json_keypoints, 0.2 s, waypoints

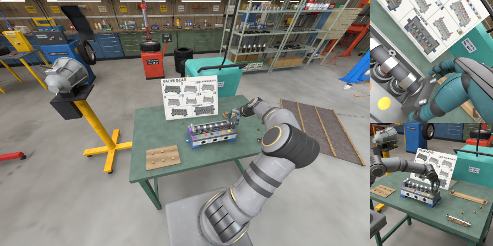R 493 -291 124, 0 0 -100, 100 -1 0, 73, tips 12 -4 104, 20 82 106, 5 81 105. Base. Camera 19 138 652, 70 -18 -70, -24 -97 0
{"arm": {"points": [492.7, -291.0, 243.5, 446.5, -290.7, 123.5, 539.1, -291.9, 123.6], "thumb": [12.3, -3.9, 104.4], "index": [20.3, 81.5, 105.6], "middle": [4.9, 80.9, 105.4]}, "base": [0.0, 0.0, 0.000]}

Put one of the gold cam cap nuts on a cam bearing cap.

{"arm": {"points": [492.8, -291.0, 243.6, 444.8, -290.7, 123.6, 540.9, -291.9, 123.6], "thumb": [12.3, -5.8, 104.3], "index": [20.2, 83.4, 105.5], "middle": [4.8, 83.4, 105.3]}}
